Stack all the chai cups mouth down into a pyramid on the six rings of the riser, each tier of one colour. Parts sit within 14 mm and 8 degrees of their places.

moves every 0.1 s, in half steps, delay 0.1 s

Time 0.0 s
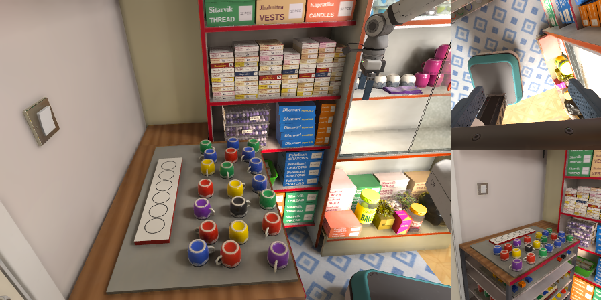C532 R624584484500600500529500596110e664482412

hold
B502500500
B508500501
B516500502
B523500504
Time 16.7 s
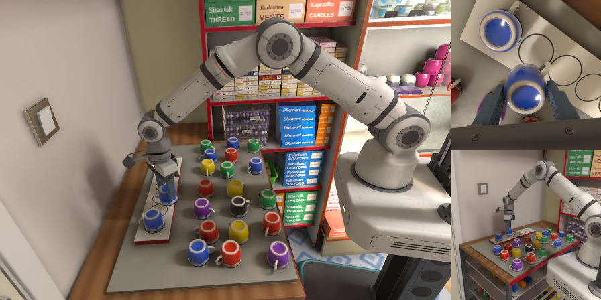C532 R443632405500600500430500571054e523529405

R472508497499484503500
R489502499
R498498501500500500500
hold
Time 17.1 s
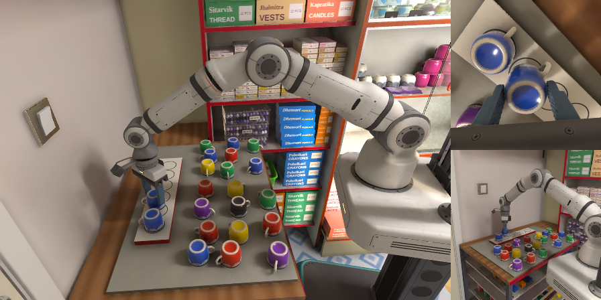C532 R438634404499600500423500563054e521533405

hold
R502510499
R500522500
R500530500
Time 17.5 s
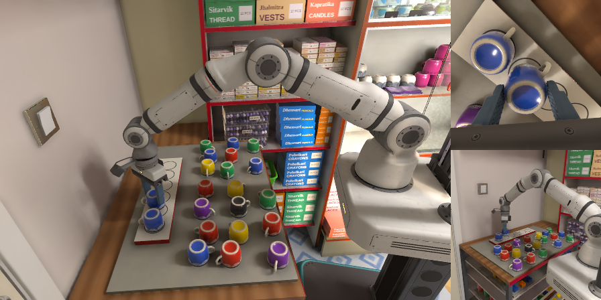C532 R438635404500600500423500564054e520534405

R500526500
R503520501
R500512500500500500510
R500506500
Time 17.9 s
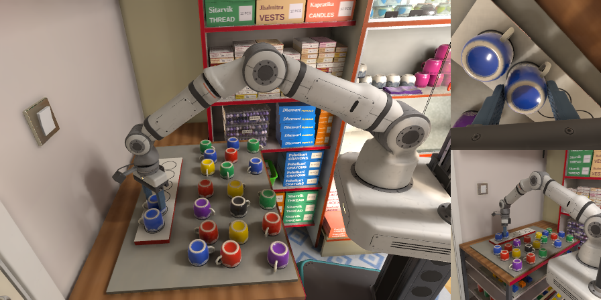C532 R438640405500600500423500564054e519536405

hold
hold
hold
hold
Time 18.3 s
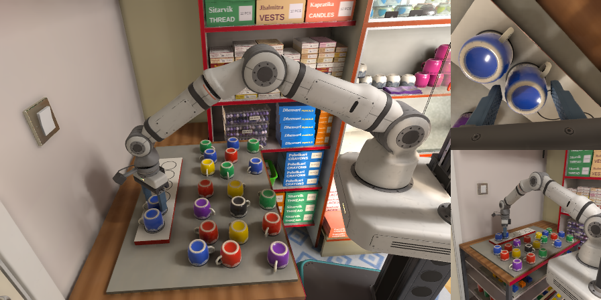C532 R438640405500600500423500564064e519537405

R500478500
R500458500
R504444494501496502500
R512450485500490500504
R525462467500486500500
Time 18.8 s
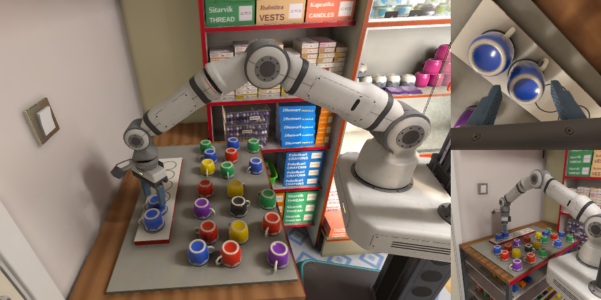C532 R438634404499600500422500563064e521533405

R542474448500482500500
R558484432500480500500
R569492422500480500500
R574504417500480500500
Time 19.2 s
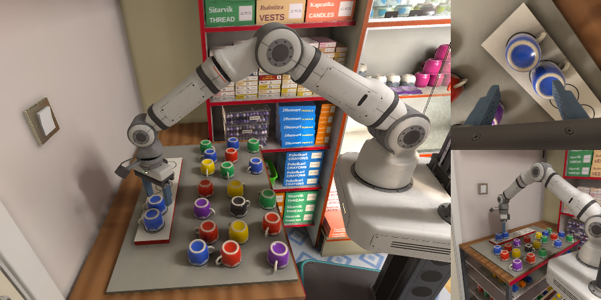C532 R445628395499600500416499553068e526524400

R577510415500478500500
R576516416499478498500
R573520421499480498500
R565524428499482498500
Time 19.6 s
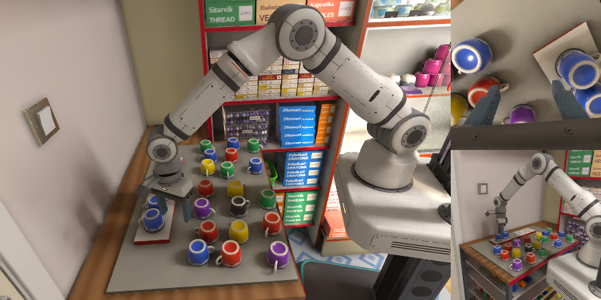C532 R460630379499600500409499541068e533515391

R557524437500484500500
R546522449500488500500
R536518461500490500500
R520510477
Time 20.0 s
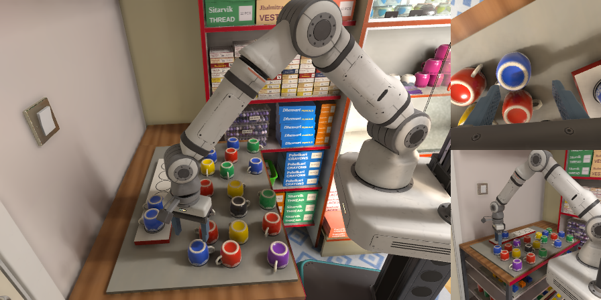C532 R472634366499600500405499530068e537513384

R508504491
hold
hold
hold
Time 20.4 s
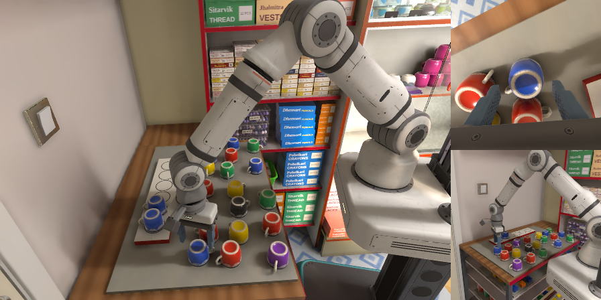C532 R474636363499600500404499528068e538512382

R500510500
R500524500
R500536500499498498500
R500538500
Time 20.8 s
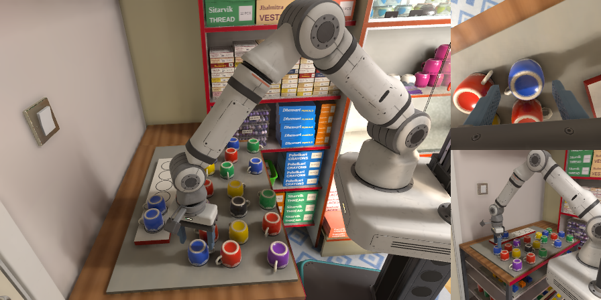C532 R475639363500600500404500528068e536515382

R500530500
R500520500
R498508501
hold
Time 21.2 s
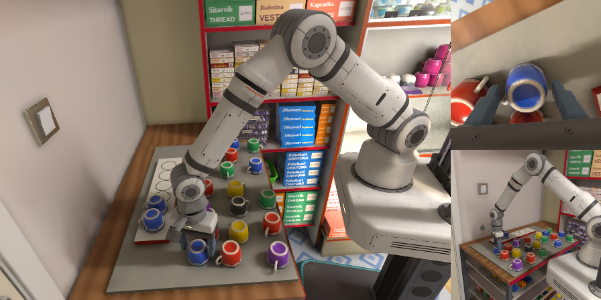C532 R474644363500600500404500527068e534518381

R500500500
R502500499501500502476
hold
R500500500500500500500
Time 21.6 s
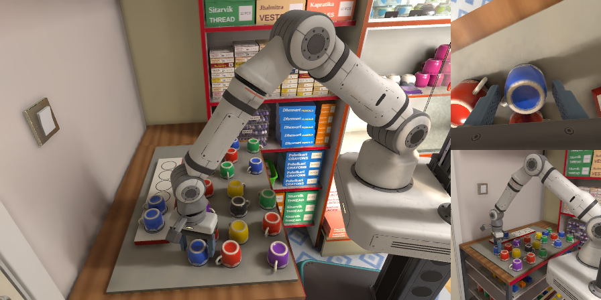C532 R474645363499600500404500527064e534517381

hold
hold
R500500500
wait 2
R500480500
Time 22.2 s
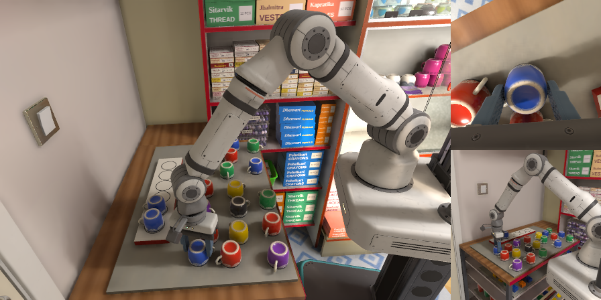C532 R474645363500600500404500527055e534518381

R498460501500504500500
R494440502500528500500
R492432507500554500500
R485430513500572500500
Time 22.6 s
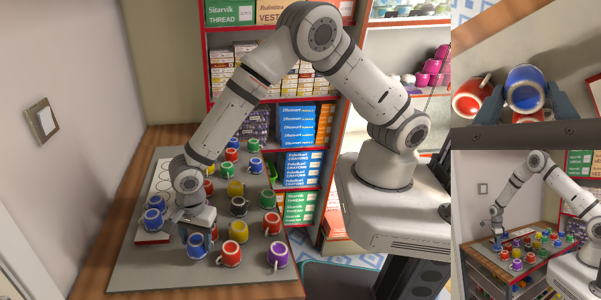C532 R473635363500600500410500544055e538512383

R484432522500578500500
R481440532500580500500
R478450541500580500500
R471460547500580500500
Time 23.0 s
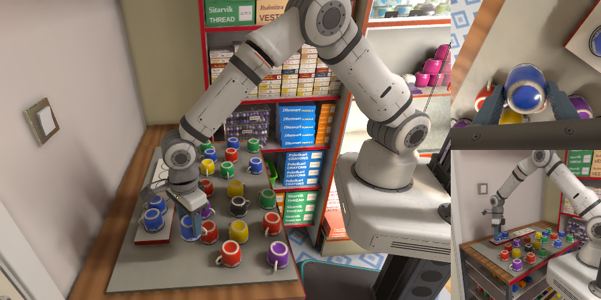C532 R470623369499600500446500584055e541508387

R468468551500580500500
R465474554500580500500
R464480558500580500500
R461488561500580500500
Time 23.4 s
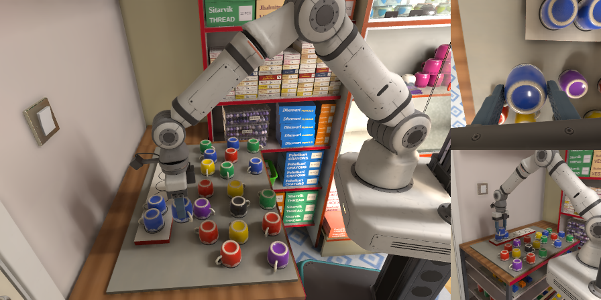C532 R463617380499600500498500600055e540508393

R460492564502580499500
R459498566502580499500
R459500568500580500500
R460504570500580500500
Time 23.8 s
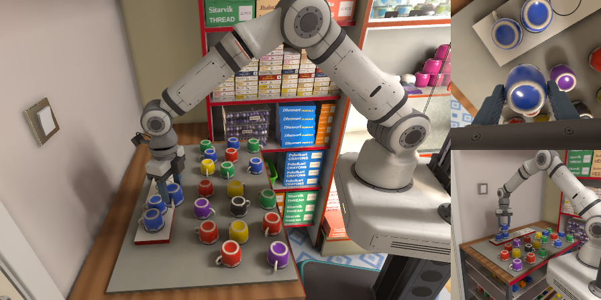C532 R455616393500600500551500586055e535512399

R458506571500580500500
R458510571500580500500
R460512570501580502500
R464516569501580502500
